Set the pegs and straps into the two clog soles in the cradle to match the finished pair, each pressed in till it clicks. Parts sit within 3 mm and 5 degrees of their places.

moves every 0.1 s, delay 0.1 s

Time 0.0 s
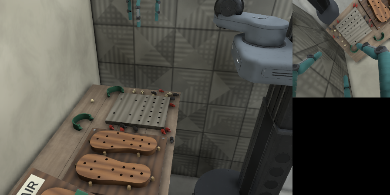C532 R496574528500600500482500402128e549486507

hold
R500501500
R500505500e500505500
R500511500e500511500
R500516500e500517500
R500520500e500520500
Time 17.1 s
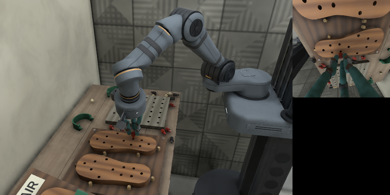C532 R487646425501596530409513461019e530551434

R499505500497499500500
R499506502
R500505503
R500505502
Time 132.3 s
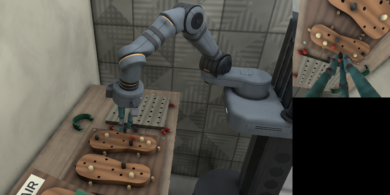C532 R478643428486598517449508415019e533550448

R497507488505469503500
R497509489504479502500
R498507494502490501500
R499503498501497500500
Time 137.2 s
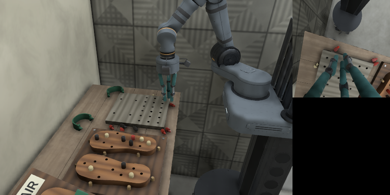C532 R527651489507600494576491436021e563535496

R506505508
hold
hold
hold
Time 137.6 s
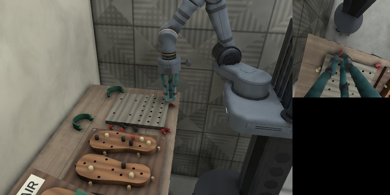C532 R529653492508599493578489438021e563536499

hold
R509504497
R516508494500499500500
R515513495
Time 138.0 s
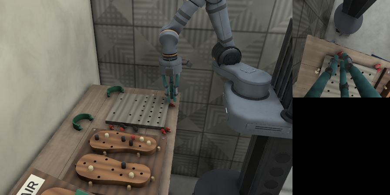C532 R531654491508599493578489438021e563536499

R509516496e496505499
R505516498500500500500e494507500
R503513499e493506500
R501507500e495504500
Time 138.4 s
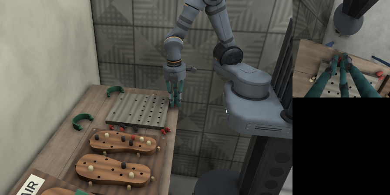C532 R535660489508599494578490439021e562537498

R500502500500500500488
hold
R500500500
hold
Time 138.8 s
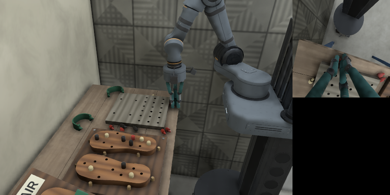C532 R535661489508599494578490439012e561538498

hold
hold
R500499500
R500494500
R500488500
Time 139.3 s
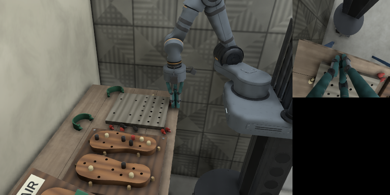C532 R535662489508599494578490439011e561538498

R500486500
R500488500
R500493500
hold
